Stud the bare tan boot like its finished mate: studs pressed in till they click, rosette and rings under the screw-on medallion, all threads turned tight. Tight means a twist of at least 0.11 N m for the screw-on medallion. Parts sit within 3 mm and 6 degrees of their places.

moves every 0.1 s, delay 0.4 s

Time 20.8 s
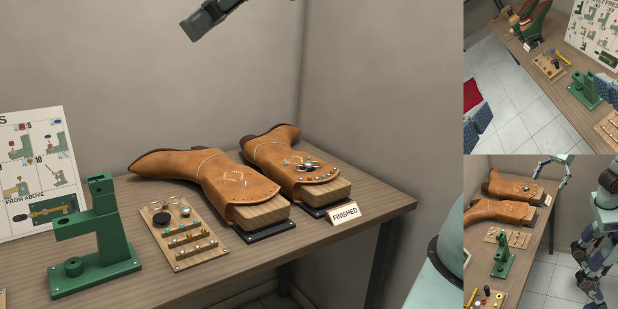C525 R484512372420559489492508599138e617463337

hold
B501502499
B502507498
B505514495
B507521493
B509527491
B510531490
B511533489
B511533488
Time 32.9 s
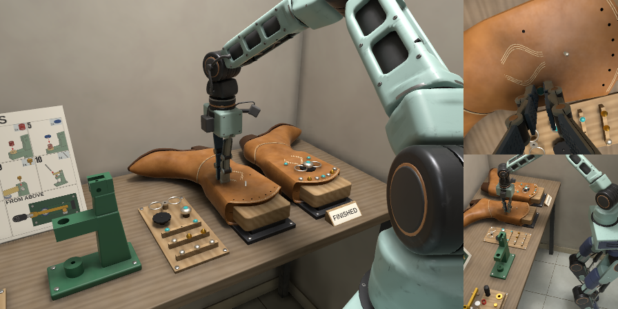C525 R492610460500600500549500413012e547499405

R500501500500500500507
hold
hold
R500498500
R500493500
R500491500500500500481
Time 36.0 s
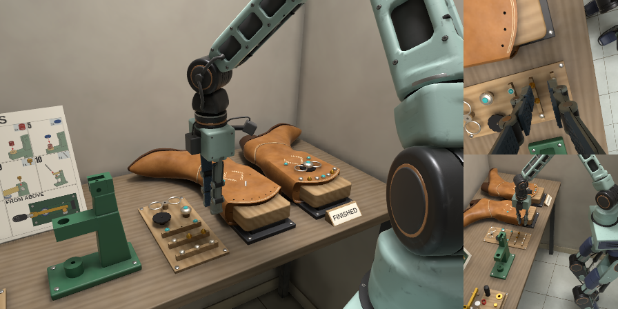C525 R488607419500600501548501413024e546479387

R500504501
hold
hold
R500507500
R500514500
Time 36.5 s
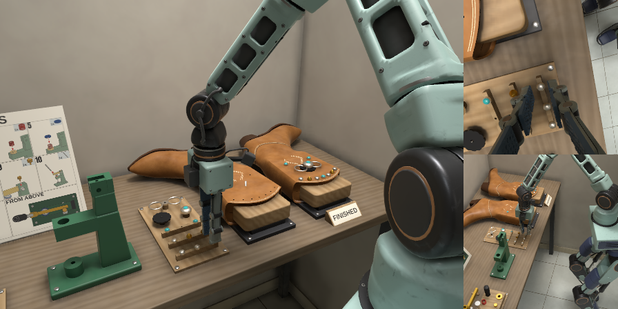C525 R487621415500600500548500413024e540484391

R500512500
hold
hold
R500500500500500500476
hold
hold
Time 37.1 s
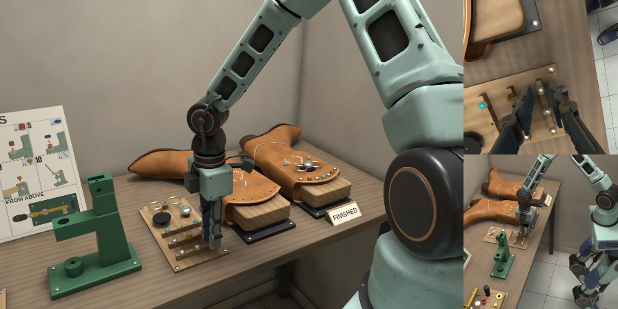C525 R487625415500600500549500413024e538486393

hold
hold
hold
hold
hold
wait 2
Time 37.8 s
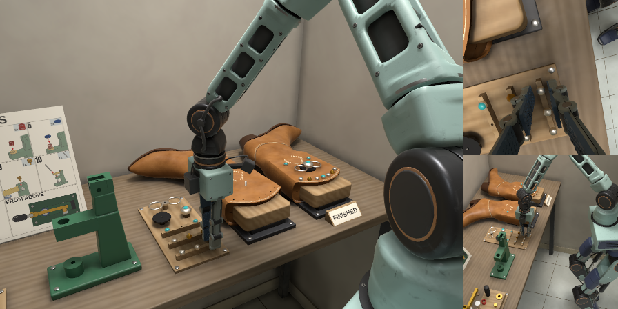C525 R487625415500600500549500413019e538486393

R500498500
R500489500
R500478500
R501468501
R503464504
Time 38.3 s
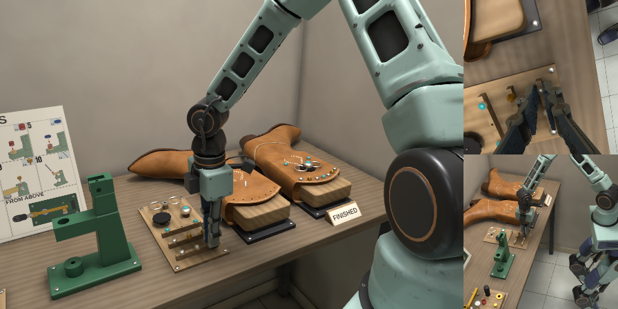C525 R487625415500600500549500413011e538486393

R507466514e521489491
R512473524
R516484533
R517495536
R516502535
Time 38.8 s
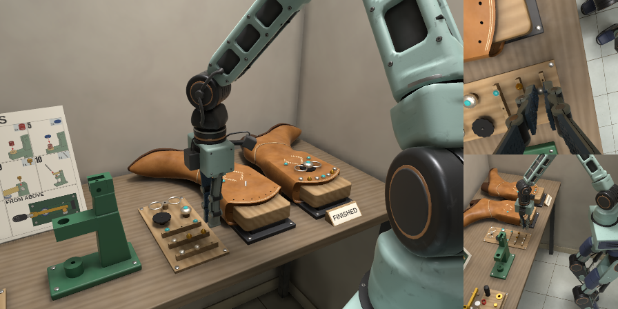C525 R488610416500600501549501413011e543479387

R514504531
R510508521
R505511511
R501507504
R500502501
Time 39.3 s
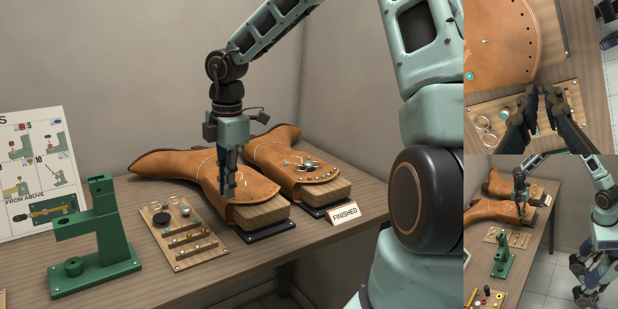C525 R496605433500600500549500413011e552481390

hold
hold
R502503501
R504505501
R503505501
R500503500
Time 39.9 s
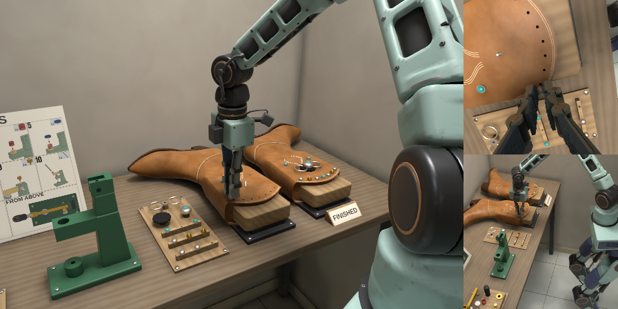C525 R498608438500600500549500413011e553485394

R499501500
R500500500
R501500501
R500501501
R500503500
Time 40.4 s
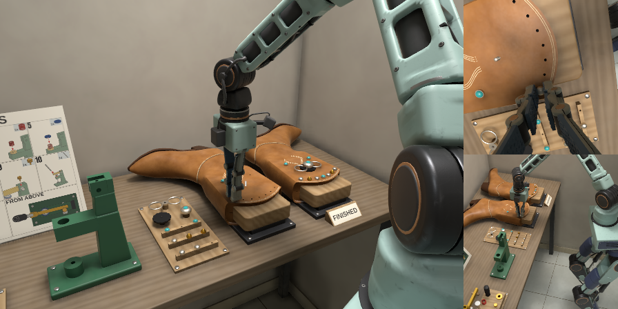C525 R500610438500600500548500413011e553485394

R500504500
R500504500
hold
hold
R500500500500499500510
